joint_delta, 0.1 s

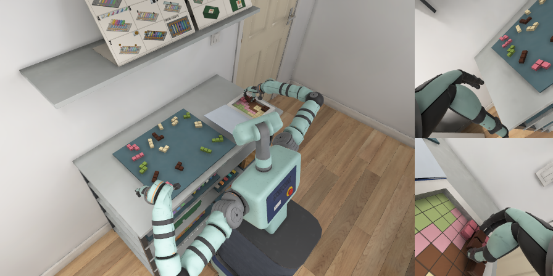R joints 70 113 -69 95 114 -31 8, 550 -539 50, 18 -4 -98, 98 3 18, 40, tips 14 12 105, 17 64 105, 3 64 106. L joints -28 84 89 128 138 -117 74, 338 418 197, 0 0 -100, -100 -10 0, 81, tips 13 10 103, 18 -89 104, 3 -90 105. Torso joints 134. Base. Camera -158 653 1134, 45 -50 -74, -73 -69 3

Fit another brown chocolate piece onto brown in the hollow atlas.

R494496497502487512505485t500505500i500498500m500498500 B500500500
